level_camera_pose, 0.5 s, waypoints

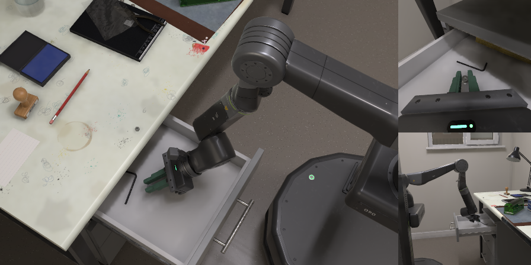R -78 1201 478, -79 59 -19, -23 0 97, 15. Camera 1243, 4 88 47, 100 -5 0
R480800370421559481477500597015

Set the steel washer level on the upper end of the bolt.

R480800369421559481477500597030
